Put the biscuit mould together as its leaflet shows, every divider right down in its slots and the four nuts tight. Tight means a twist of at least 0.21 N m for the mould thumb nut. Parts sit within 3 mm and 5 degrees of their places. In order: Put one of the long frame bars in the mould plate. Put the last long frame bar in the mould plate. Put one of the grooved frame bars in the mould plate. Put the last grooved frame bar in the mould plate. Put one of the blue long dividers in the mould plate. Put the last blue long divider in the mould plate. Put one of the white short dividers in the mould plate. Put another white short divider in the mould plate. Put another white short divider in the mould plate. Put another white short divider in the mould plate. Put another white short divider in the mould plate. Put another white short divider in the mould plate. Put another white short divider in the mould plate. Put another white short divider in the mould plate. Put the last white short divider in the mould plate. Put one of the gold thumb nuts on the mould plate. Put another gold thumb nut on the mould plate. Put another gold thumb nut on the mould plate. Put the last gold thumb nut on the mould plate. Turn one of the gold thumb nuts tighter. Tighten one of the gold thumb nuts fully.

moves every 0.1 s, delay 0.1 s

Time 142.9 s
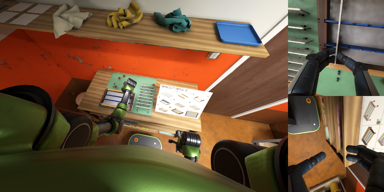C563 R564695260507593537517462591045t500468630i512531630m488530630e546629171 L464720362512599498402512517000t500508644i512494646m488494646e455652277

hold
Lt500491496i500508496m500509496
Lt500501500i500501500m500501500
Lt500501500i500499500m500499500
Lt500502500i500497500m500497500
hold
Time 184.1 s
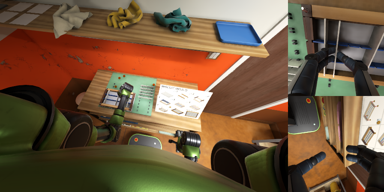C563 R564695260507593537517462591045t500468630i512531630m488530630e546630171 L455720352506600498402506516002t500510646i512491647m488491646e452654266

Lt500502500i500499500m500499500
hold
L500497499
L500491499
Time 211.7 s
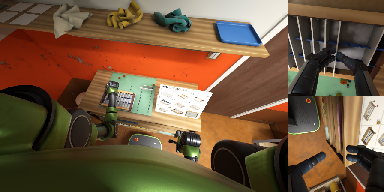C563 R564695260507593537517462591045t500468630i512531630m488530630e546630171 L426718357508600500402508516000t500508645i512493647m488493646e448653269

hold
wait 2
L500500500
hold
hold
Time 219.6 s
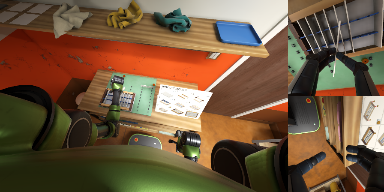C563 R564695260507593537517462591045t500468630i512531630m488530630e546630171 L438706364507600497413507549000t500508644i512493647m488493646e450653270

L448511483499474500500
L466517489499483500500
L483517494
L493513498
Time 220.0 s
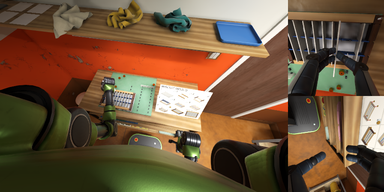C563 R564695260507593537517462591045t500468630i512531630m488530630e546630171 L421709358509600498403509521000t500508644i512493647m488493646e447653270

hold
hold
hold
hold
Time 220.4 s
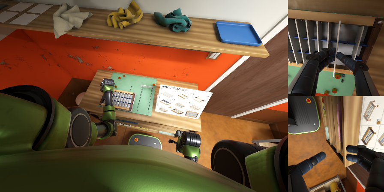C563 R564695260507593537517462591045t500468630i512531630m488530630e546630171 L419712358509600498402509518000t500508644i512493647m488493646e447653270

L500500500500500501500
L500501501501500502500
L500503501t500492497i500508496m500508497
L501505501
L501507500500499501500
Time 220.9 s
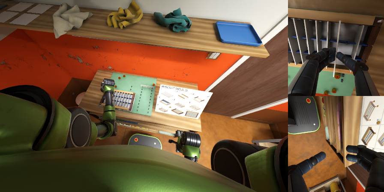C563 R564695260507593537517462591045t500468630i512531630m488530630e546630171 L419713358507600499402507518000t500508644i512493646m488493646e447653271

L501507500
L500507499
L500507499500500500500
L500507499
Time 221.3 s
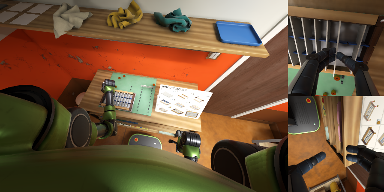C563 R564695260507593537517462591045t500468630i512531630m488530630e546630171 L419715358506600499402507517000t500509645i512493646m488493646e447653271

L500507499
L500507500
L500507499
L500507499
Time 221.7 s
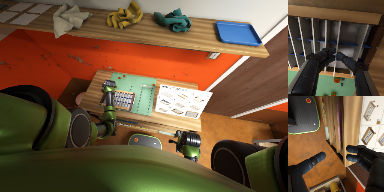C563 R564695260507593537517462591045t500468630i512531630m488530630e546630171 L419717358507600499402507517000t500509645i512493646m488493646e447653271

L500507499
L500506499
hold
hold
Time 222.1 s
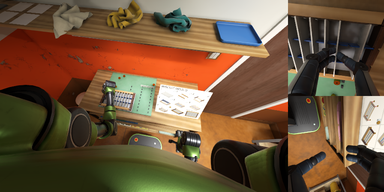C563 R564695260507593537517462591045t500468630i512531630m488530630e546630171 L419719358507600499402507517000t500508645i512493646m488493646e447653271

hold
hold
L500500500
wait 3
Lt500495498i500505498m500505498
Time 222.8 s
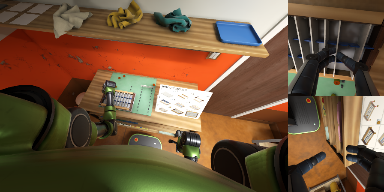C563 R564695260507593537517462591045t500468630i512531630m488530630e546630171 L419719358507600499402507517000t500508645i512493646m488493646e447653271

Lt500499500i500501500m500501500
Lt500501500i500499500m500499500
Lt500503500i500497500m500497500
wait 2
L500497499i500498500m500498500
L500493499
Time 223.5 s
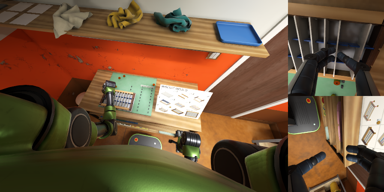C563 R564695260507593537517462591045t500468630i512531630m488530630e546630171 L419719358507600499402507517004t500512645i512490646m488490646e447653271

L500487499t500501500
L500480499i500499500m500499500
L506478501500503500500t500501501
L520482507500510501500
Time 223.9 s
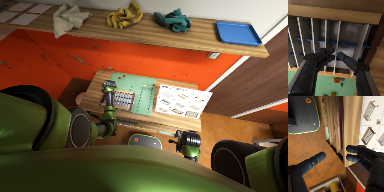C563 R564695260507593537517462591045t500468630i512531630m488530630e546630171 L419717358507600499402507517006t500512645i512489646m488489646e447653271

L538489514500519501500
L557494521500527501500
L569497526501533501500
L576498528501537501500
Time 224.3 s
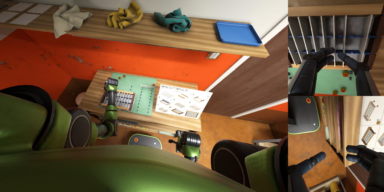C563 R564695260507593537517462591045t500468630i512531630m488530630e546630171 L428712362505600498405506532008t500513646i512488646m488488646e448653271

L579498529501538501500
L580497530501539501500
L580497530502539500500
L580498530502539500500
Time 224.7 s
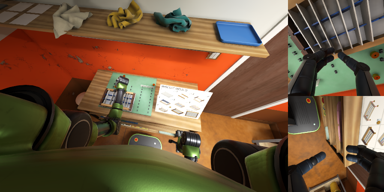C563 R564695260507593537517462591045t500468630i512531630m488530630e546630171 L451712371502600497425504566008t500513646i512488646m488488646e452652275

L579498530502539500500
L580498530502539500500
L580497529502540500500
L580497529502540499500
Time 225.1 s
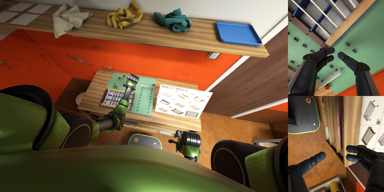C563 R564695260507593537517462591045t500468630i512531630m488530630e546630171 L475711380500600497457503590008t500513646i512488646m488488646e458649283

L578498529502539499500
L575501528502537499500
L565506525502532499500
L547514517502523499500
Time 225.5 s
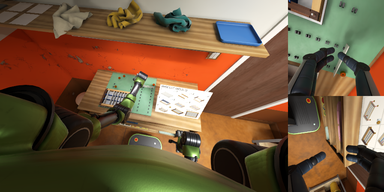C563 R563695260507593537517462591045t500468630i512531630m488530630e546630171 L499711389499600498498502600008t500513646i512488646m488488646e466644293

L527517510501514499500
L511514504
L503507501
hold
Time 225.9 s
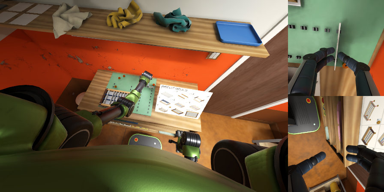C563 R563695260507593537517462591045t500468630i512531630m488530630e546629171 L511716393499600499518501598008t500513646i512488646m488488646e472638301

hold
hold
L499505500
L499510500501499499500
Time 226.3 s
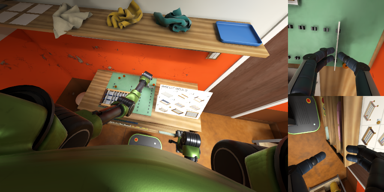C563 R563695260507593537517462591045t500468630i512531630m488530630e546629171 L511716394500600500519500598008t500513646i512488646m488488646e472638301

L499513500
L499514499
hold
L499505499
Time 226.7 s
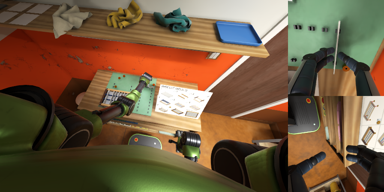C563 R563695260507593537517462591045t500468630i512531630m488530630e546629171 L511720394500600500518500598008t500513646i512488646m488488646e472638302

hold
hold
hold
Lt500495500i500504500m500504500
Lt500494500m500505500
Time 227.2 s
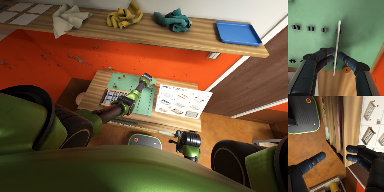C563 R563695260507593537517462591045t500468630i512531630m488530630e546629171 L511721394500600500518499598007t500513646i512488646m488488646e473637302

Lt500494500i500505500
Lt500499500i500505500m500505500
Lt500497498i500502499m500502499
Lt500492496i500504498m500505498
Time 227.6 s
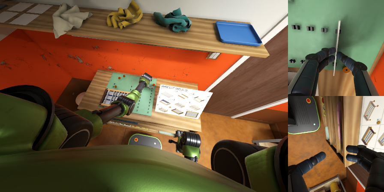C563 R563695260507593537517462591045t500468630i512531630m488530630e546629171 L511721394500600500518499598000t500510646i512492647m488492647e473637302

Lt500488494i500506496m500507496
Li500507496
L500498499t500489495m500508496
L500490499i500508497
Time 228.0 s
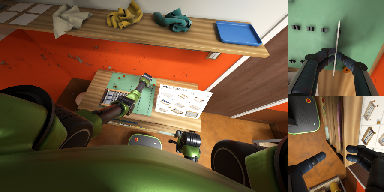C563 R563695260507593537517462591045t500468630i512531630m488530630e546629171 L511721394500600500518500598000t500507645i512492646m488492646e473637302

L499480499
L496465499500499500500
L490455496500496500500
L473458490499488500500
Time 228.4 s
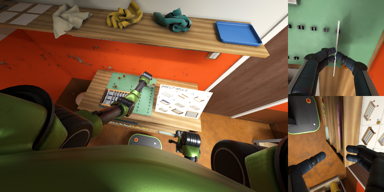C563 R563695260507593537517462591045t500468630i512531630m488530630e546629171 L510715394500600501517499598000t500507645i512492646m488492646e472639301

L455469483498479500500
L439483478498472500500
L431492475498469500500
L427497474498467500500
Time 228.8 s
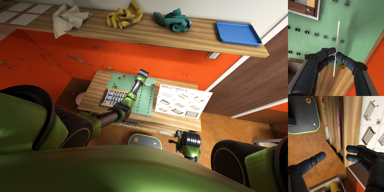C563 R563695260507593537517462591045t500468630i512531630m488530630e546629171 L498705390501600499497501600000t500507645i512492646m488492646e466644293

L426500473498466500500
L426500473498466500500
L426501473498466500500
L426500473498466500500
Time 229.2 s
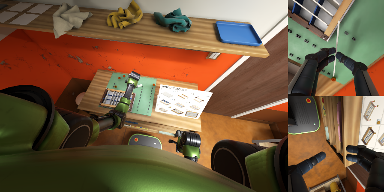C563 R564695260507593537517462591045t500468630i512531630m488530630e546630171 L476705382502600498463503593000t500507645i512492646m488492646e459649284

L425500473498466500500
L425500473498466500500
L425500473498466499500
L426500473499466499500
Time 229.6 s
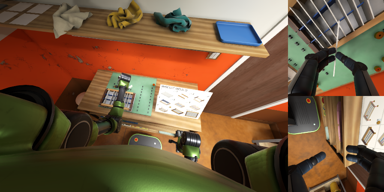C563 R564695260507593537517462591045t500468630i512531630m488530630e546630171 L453705374504600497432505574000t500507645i512492646m488492646e453651277

L426500473499466499500
L427500473499467499500
L428501474498467499500
L434504476499470499500
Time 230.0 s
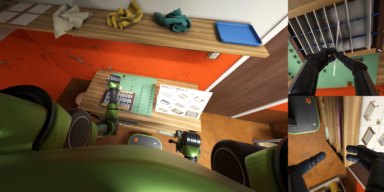C563 R564695260507593537517462591045t500468630i512531630m488530630e546630171 L430706366507600498411507545000t500507645i512492646m488492646e449653273

L442508479499473500500
L459514485499481500500
L476518490t500491496i500509496m500509496
L490515495
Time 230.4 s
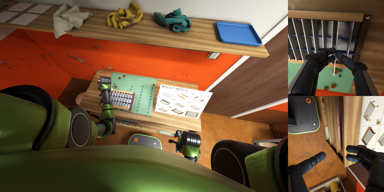C563 R564695260507593537517462591045t500468630i512531630m488530630e546630171 L414708360509600499402509520000t500507645i512492646m488492646e446653273

hold
hold
L500501500
hold
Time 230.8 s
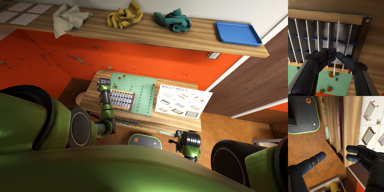C563 R564695260507593537517462591045t500468630i512531630m488530630e546630171 L412712359508600499402508517000t500507645i512492646m488492646e445652273

hold
L500499499500500501500
L500499500501501502500
L500499501501502504500
L500501501
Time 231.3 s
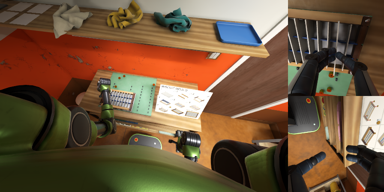C563 R564695260507593537517462591045t500468630i512531630m488530630e546630171 L412712359508600499402508518000t500507645i512492646m488492646e445652273

L500503500
L500506499
L500507499
L500507499
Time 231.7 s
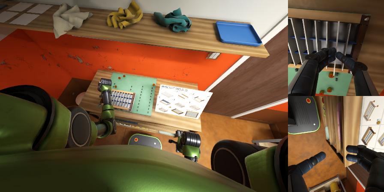C563 R564695260507593537517462591045t500468630i512531630m488530630e546630171 L412713360505600499402505519000t500507645i512492646m488492646e445653272

L500507500
L500507500
L500507500
L500507499
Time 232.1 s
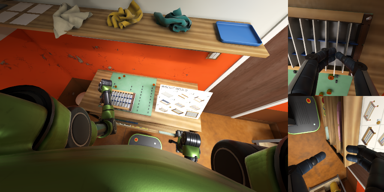C563 R564695260507593537517462591045t500468630i512531630m488530630e546630171 L412715360505600499402505519000t500507645i512492646m488492646e445653273

L500507499
L500507499
L500507499
hold
